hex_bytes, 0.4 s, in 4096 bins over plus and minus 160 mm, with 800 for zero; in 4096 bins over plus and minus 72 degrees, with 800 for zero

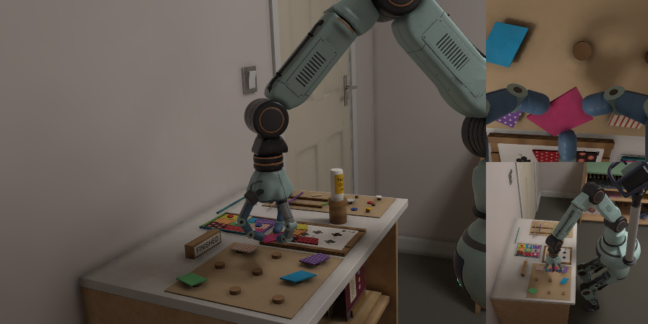R 33 391 1007, -1 100 0, -57 0 82, 35, tips 0 -26 132, 21 12 132, -22 14 132. Base. Camera 1253, -2 22 98, 100 7 0

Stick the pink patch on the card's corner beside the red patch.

5FB7CA8098068003DADC18008008007FF7F07F0800800800800800800
